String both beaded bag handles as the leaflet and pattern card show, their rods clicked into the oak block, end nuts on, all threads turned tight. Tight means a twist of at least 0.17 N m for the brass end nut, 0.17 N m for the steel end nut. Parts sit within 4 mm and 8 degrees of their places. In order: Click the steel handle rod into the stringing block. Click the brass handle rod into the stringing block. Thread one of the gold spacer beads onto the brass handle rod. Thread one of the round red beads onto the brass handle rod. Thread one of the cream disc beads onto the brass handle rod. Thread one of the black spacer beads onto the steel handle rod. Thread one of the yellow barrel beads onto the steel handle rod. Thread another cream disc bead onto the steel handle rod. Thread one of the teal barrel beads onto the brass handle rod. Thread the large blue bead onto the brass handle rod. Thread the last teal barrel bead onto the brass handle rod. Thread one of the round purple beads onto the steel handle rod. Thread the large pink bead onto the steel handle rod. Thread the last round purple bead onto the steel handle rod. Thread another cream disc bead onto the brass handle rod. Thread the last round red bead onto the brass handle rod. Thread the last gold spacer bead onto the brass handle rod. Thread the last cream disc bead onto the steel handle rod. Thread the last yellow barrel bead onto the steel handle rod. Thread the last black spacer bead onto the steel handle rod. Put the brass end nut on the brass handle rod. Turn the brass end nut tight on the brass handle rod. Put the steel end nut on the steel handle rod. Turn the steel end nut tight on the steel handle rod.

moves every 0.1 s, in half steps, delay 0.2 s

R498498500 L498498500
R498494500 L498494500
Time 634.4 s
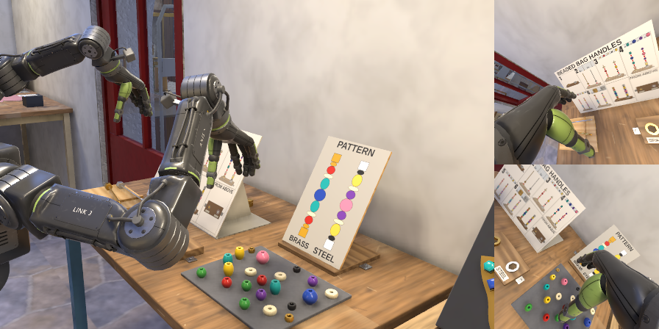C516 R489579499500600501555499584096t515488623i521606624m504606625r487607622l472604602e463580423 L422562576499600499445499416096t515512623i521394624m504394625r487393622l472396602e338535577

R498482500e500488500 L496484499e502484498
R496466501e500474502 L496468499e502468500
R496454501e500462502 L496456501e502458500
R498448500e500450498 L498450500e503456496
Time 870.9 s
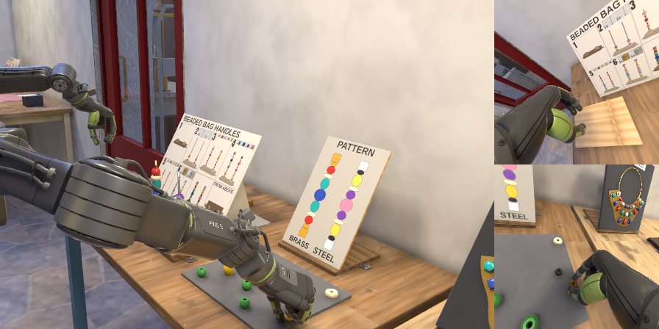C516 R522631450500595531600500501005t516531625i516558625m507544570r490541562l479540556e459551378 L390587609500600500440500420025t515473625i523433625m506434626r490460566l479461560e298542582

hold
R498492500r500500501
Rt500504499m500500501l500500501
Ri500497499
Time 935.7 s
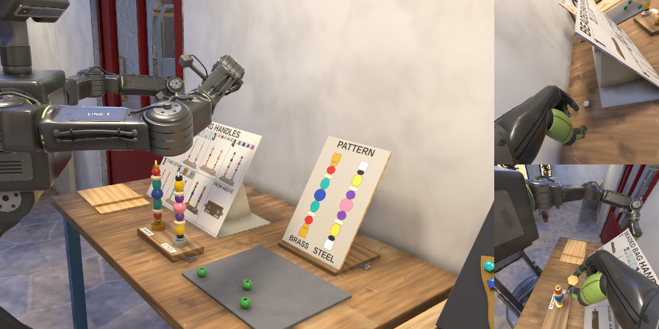C516 R452567552457587477454501589007t516532624i516564625m506545563r490543556l478542551e461549476 L452605671495600492416500553020t515477624i515428625m506457574r490460567l478461560e367549661

R498500498 B500500500
R496508499
R492520499
R486534498
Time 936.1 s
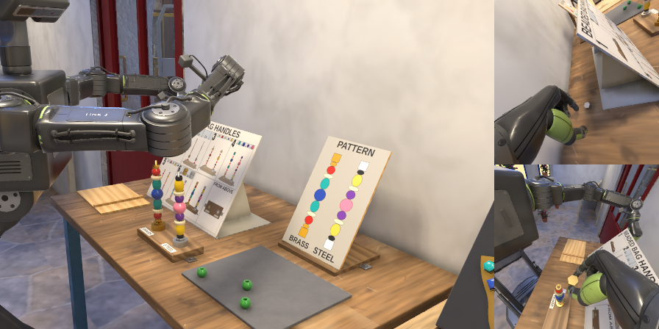C516 R452568552457587477454501589007t516532624i516564625m506545563r490543556l478542551e461549476 L453605671495600493416500554020t515477624i515428625m506457574r490460567l478461560e368549661

R483542496
R483532494
R487516494
hold
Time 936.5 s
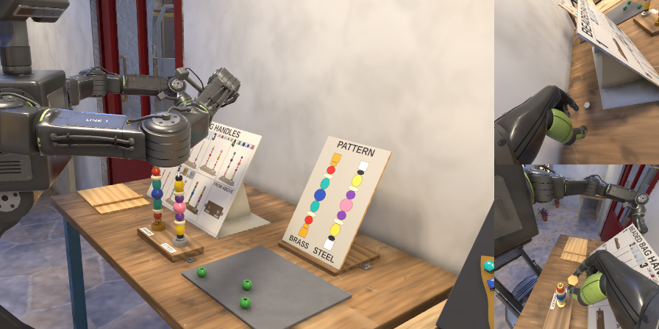C516 R449576552457587477454501589007t516532624i516564625m506545563r490543556l478542551e460554474 L453605671495600493416500554020t515477624i515428625m506457574r490460567l478461560e368549661

hold
hold
hold
R498498498
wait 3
R487498490
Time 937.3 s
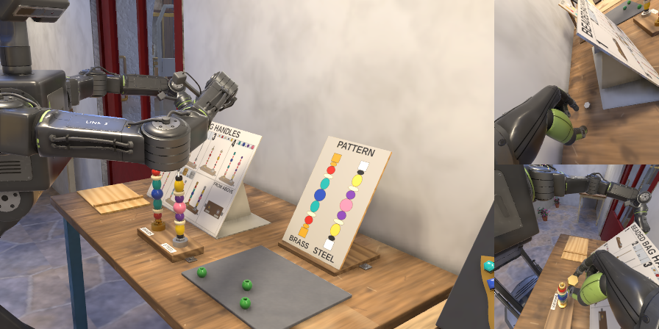C516 R448577552457587477454501589007t516532624i516564625m506545563r490543556l478542551e460555473 L453605671495600493416500554020t515477624i515428625m506457574r490460567l478461560e368549661

R478498483
R476498483
R480500487
R487506490
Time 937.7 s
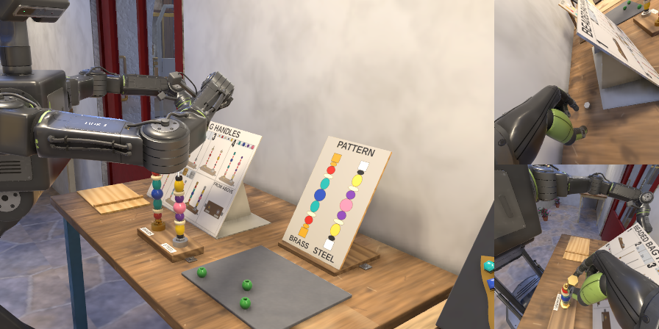C516 R446577550457588477454501589007t516532624i516564625m506545563r490543556l478542551e460556471 L453605671495600492416500554020t515477624i515428625m506457574r490460567l478461560e368549661

R493512493
R496512499
R496510501e500498500
R496508499
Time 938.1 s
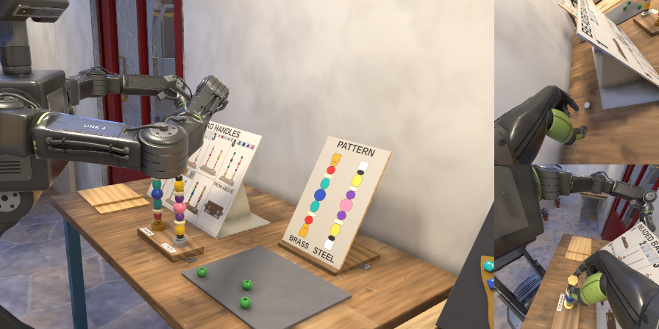C516 R443579548457587477455501589007t516532624i516564625m506545563r490543556l478542551e460558468 L453605671495600493416500554020t515477624i515428625m506457574r490460567l478461560e368549661

R497508496
hold
hold
hold
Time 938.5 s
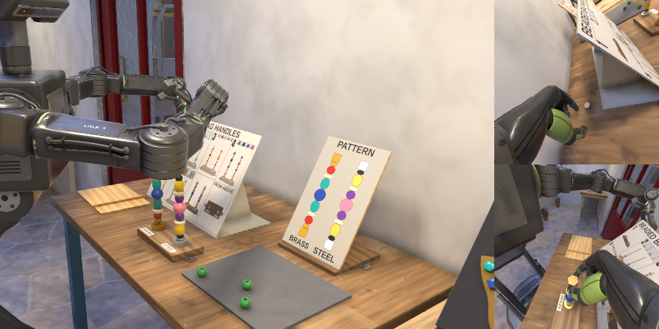C516 R443582548457587477454501589008t516532624i516563625m506545563r490543556l478542551e460558468 L453605671495600493416500554020t515477624i515428625m506457574r490460567l478461560e368549661

R498500498
R498504498
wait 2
R497502496500516500500
R499502494500532500500
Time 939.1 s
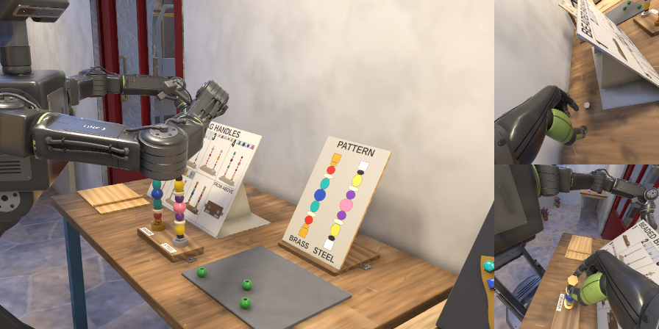C516 R443582548457587478454500589008t516531624i516563625m506545563r490543556l478542551e460558468 L453605671495600493416500554020t515477624i515428625m506457574r490460567l478461560e368549661

R499502492500538500500
R499502492500538500500
R499502492500538500500
R497502492500538498500
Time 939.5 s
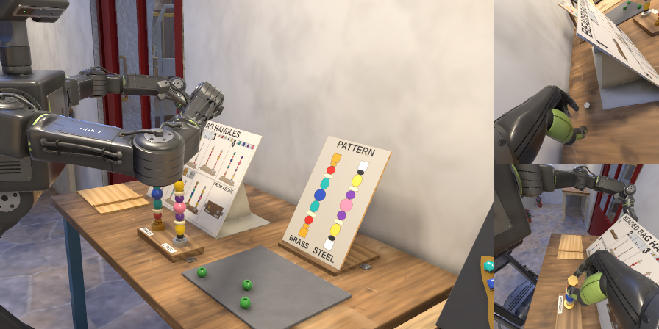C516 R443582548453587490479500598008t516531624i516563625m506545563r490543556l478542551e458559458 L453605671495600493416500554020t515477624i515428625m506457574r490460567l478461560e368549661

R495502495500532488500
R493500495501522478500
R493500495501520474500
R493502495499520474500e496464484
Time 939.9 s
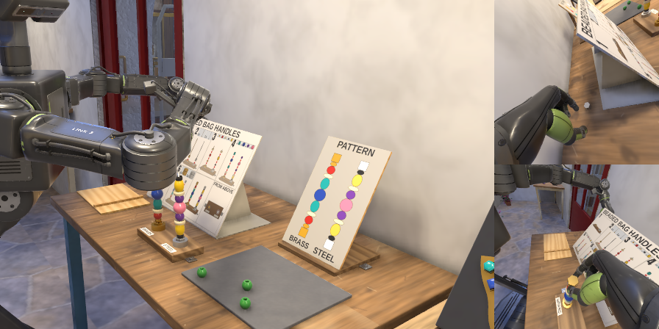C516 R443582548457590500500500600008t516531624i516563625m506545563r490543556l478542551e457558451 L453605671495600493416500554020t515477624i515428625m506457574r490460567l478461560e368549661

R492502497497518474500
R492502497494518473500
R494502497494518473500
R494502497495518474500
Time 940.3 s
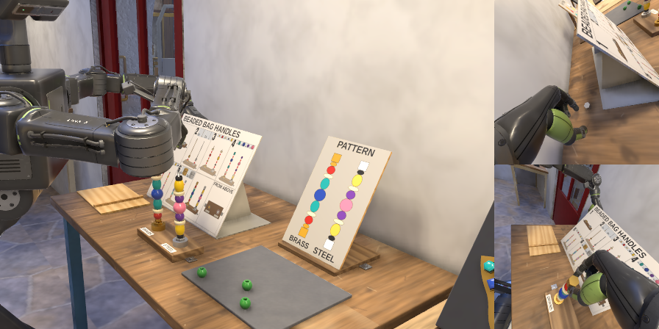C516 R443582548476597503514500599008t516531624i516563625m506545563r490543556l478542551e456550447 L453605671495600492416500554020t515477624i515428625m506457574r490460567l478461560e368548661

R492502497495518474500
R494502497493522475500
R496502497494538485500
R497502496497558494500
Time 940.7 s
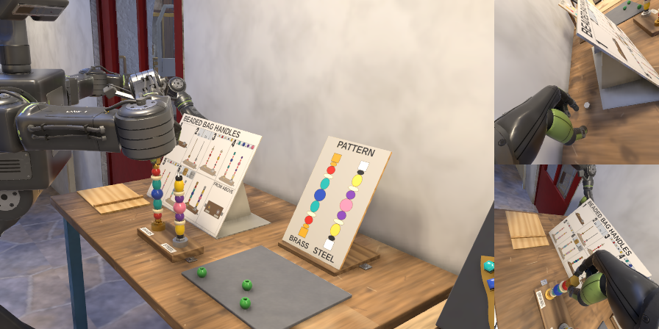C516 R443582548497600501530500595008t516531624i516563625m506545563r490543556l478542551e457542450 L453605671495600493416500554020t515477624i515428625m506457574r490460567l478461560e369548661

R497502494498578498500e508462559
R497504494498594498500
R497502494498602498500
R496502497498606498500e495438614
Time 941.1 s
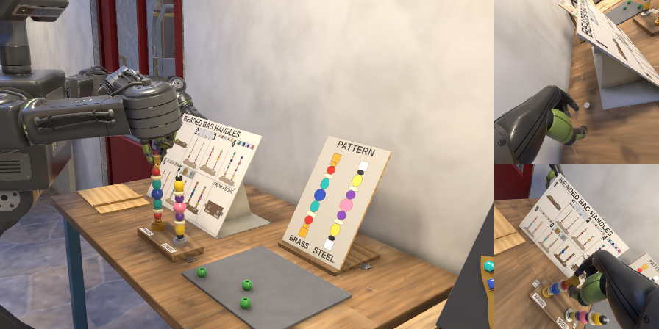C516 R442582547499600500576500565008t516531624i516563625m506545563r490543556l478542551e459535462 L453605671495600493416500554020t515477624i515428625m506457574r490460567l478461560e368549661

R496502497498608498500e469396615
R497502494498608498500e449384606
R497500494498608498500
R497500496498606500500
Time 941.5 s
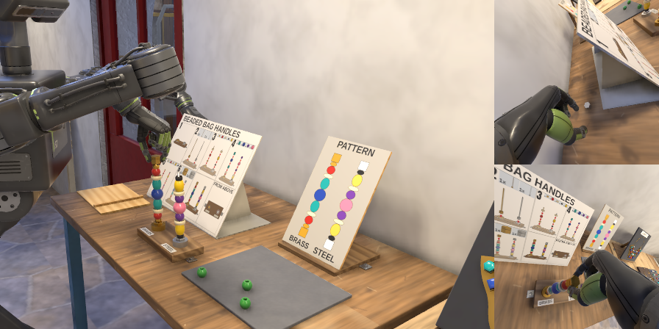C516 R442582547500600501600500501008t516531624i516563625m506545563r490543556l478542551e456522479 L453605671495600493416500554020t515477624i515428625m506457574r490460567l478461560e368549661

R499502496498590500500e480496563
R499500496498570500500
R497500496498542498500
hold
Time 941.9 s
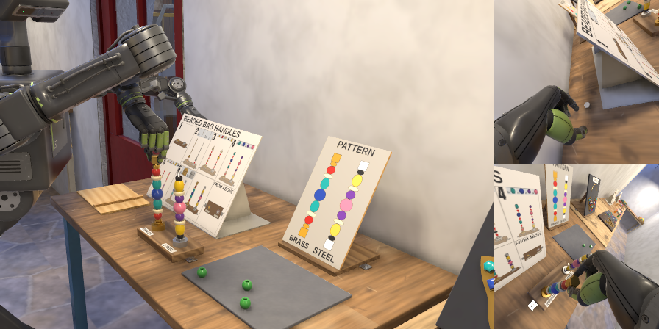C516 R441582547500600501576501435008t516531624i516562625m506545563r490543556l478542551e449514495 L453605671495600493416500554020t515477624i515428625m506457574r490460567l478461560e368549661

R499500496500502500500
hold
Rt501511497i500491497
Rt500504499i500497499
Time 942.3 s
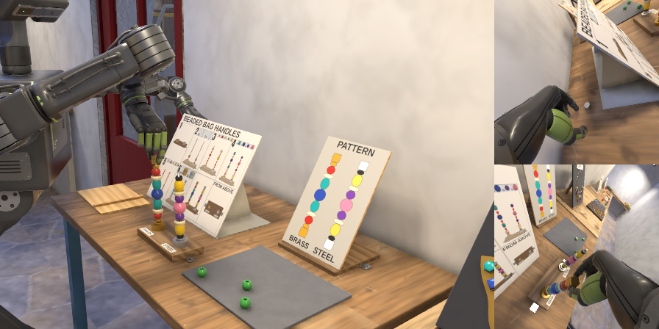C516 R441582547500600500567500425008t516531624i516562625m506545563r490543556l478542551e449514498 L453605671495600493416500554020t515477624i515428625m506457574r490460567l478461560e368549661

R499498496500496500500t500499500i500501500
R499498496500476500500t500497500i501503500
R499498496500452500500t500496500i501505500
R500498498500428500500t499493500i500507501m500499505r500500503l500500502e504488467
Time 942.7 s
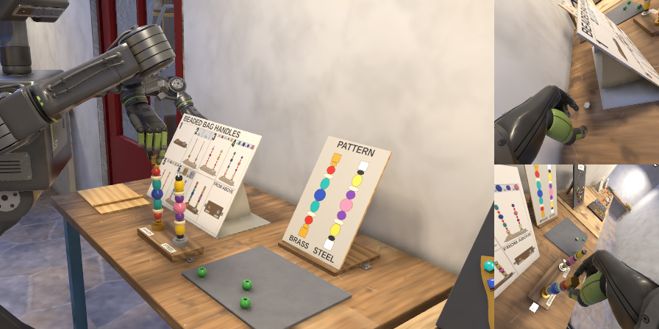C516 R441582547500600500569500428010t516529625i516564625m506545563r490543556l478542551e449514498 L453605671495600492416500554020t515477624i515428625m506457574r490460567l478461560e368549661

R500498498502410500500i499505501m500500506r500500504l501498505e495468450
R500498498502402500500m500500506r500496505l501496504
R500498498500400500500t500499500m500500506r500498505l501498504
R500500500500400502500m500499505r500500503l500500503
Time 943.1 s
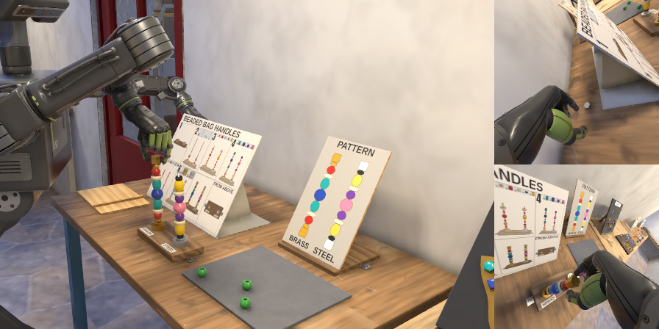C516 R442582547500600500598500478020t515522625i516570626m506544568r490543559l478541554e449510490 L453605671495600492416500554020t515477624i515428625m506457574r490460567l478461560e368549661

R500500500502402502500m500500502r500501503l500501503
R498498498502402502500m500500502r500500502l500500502
R496498499502400500500r500499502
R498496500502408500500e500540421
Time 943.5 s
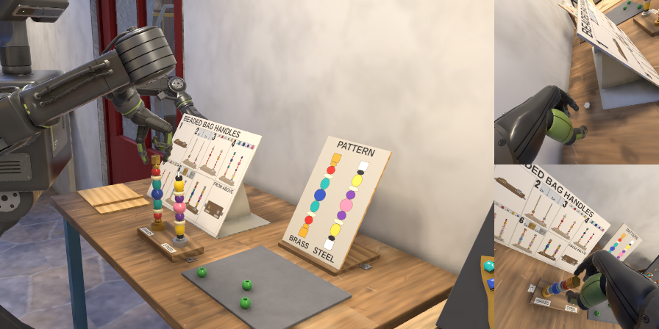C516 R442582548500600499586501552020t515522624i516571626m506544573r490541564l478540558e453514470 L453605671495600493416500554020t515477624i515428625m506457574r490460567l478461560e368549661

R500496500502416502500
R500498500502418502500r500500501
R500498500502422502500
R500498500502424502500
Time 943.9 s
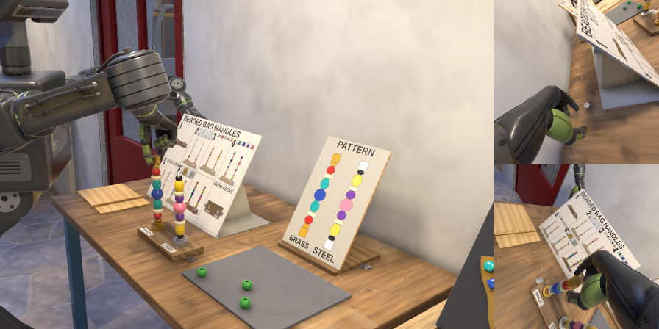C516 R442582548501600499533501594020t515522624i516571626m506544574r490540565l478539559e454523452 L453605671495600493416500554020t515477624i515428625m506457574r490460567l478461560e368549661

R498498498502420502500e519572506
R497498496502416500500
R498500498502408500500
R498500498500404500500
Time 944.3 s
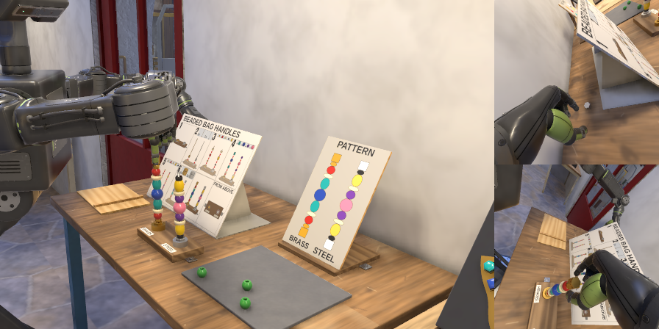C516 R442582548500600500466500594020t515522625i516571626m506544574r490540566l478539559e457539451 L453604671495600493416500554020t515477624i515428625m506457574r490460567l478461560e368548661

R498498498500402500500
R498498498502400500500e512516587 Le502502500
R497498496502398500500
R497498496500400498500
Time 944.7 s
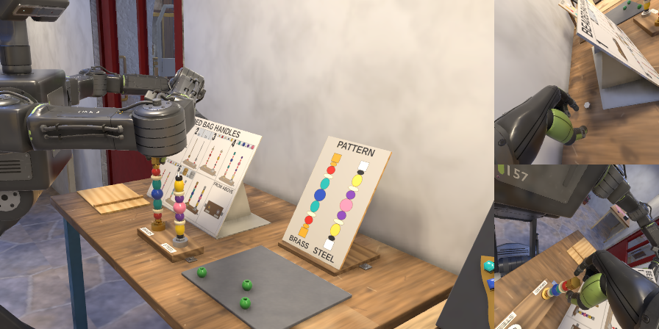C516 R442582548500600500416500554020t515522625i516571626m506544574r490540566l478539559e460546462 L453605671495600493416500554020t515477624i515428625m506457574r490460567l478461560e368548661

R497498496500410498500e497488583
R497500496500428498500e494462561
R499500496500454498500e493458541
R499498496498480498500
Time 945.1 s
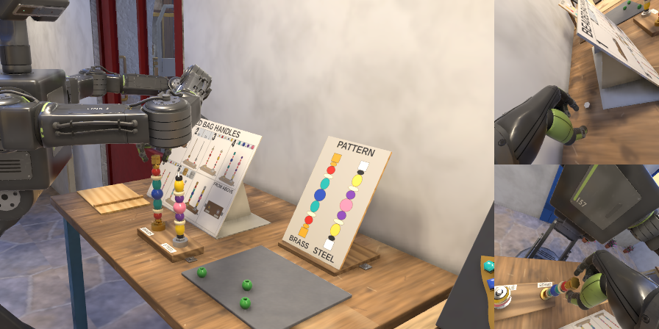C516 R441582548499600501402499481020t515522625i516571626m506544574r490540566l478539559e460544483 L453605671495600492416500554020t515477624i515428625m506457574r490460567l478461560e368548661

hold
R500498498
R500500498t500502500i500498500
Rt500506500i500495500
